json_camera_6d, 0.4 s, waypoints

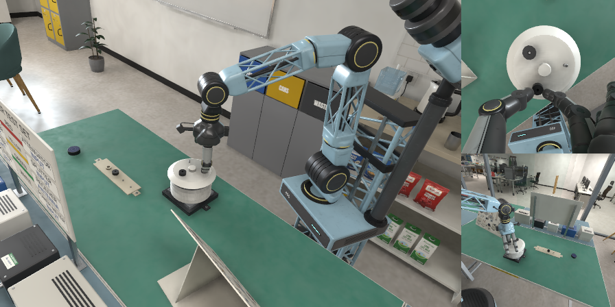R -87 35 1090, -12 81 57, -7 -58 81, 16, tips 0 -20 175, 30 125 157, 0 19 178, -30 124 157. Base. Camera 826, 12 -81 -57
{"arm": {"position": [-0.087, 0.035, 1.090], "rotation": [-0.990, -0.058, -0.130, -0.072, -0.583, 0.809], "gripper": 0.016, "thumb": [0.000, -0.020, 0.175], "index": [0.030, 0.125, 0.157], "middle": [0.000, 0.019, 0.178], "ring": [-0.030, 0.124, 0.157]}, "base": [0.000, 0.000, 0.000]}

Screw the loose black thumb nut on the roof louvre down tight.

{"arm": {"position": [-0.088, 0.035, 1.090], "rotation": [-0.739, 0.308, -0.599, -0.662, -0.495, 0.563], "gripper": 0.016, "thumb": [0.000, -0.021, 0.176], "index": [0.030, 0.125, 0.156], "middle": [0.000, 0.019, 0.178], "ring": [-0.030, 0.125, 0.156]}, "base": [0.000, 0.000, 0.000]}
